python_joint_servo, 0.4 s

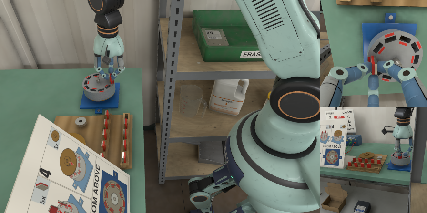R joints 32 27 98 11 47 -9, 436 -266 87, 7 3 -100, 87 -50 5, 10, tips 0 -10 146, 9 7 148, -16 9 146. Torso joints 269. Base. Camera 336 367 584, -8 -69 -72, -100 8 4
arm.servo_j([0.566, 0.463, 1.706, 0.184, 0.816, -0.165])
arm.gripper.move(0.010)
arm.move_thumb(0.000, -0.010, 0.146)
arm.move_index(0.009, 0.007, 0.148)
arm.move_middle(-0.016, 0.009, 0.146)
torso.move(0.269)
base.move(0.000, 0.000, 0.000)

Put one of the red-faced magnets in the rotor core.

arm.servo_j([0.565, 0.475, 1.712, 0.187, 0.798, -0.169])
arm.gripper.move(0.000)
arm.move_thumb(0.000, -0.002, 0.142)
arm.move_index(0.002, -0.002, 0.142)
arm.move_middle(-0.016, 0.010, 0.147)
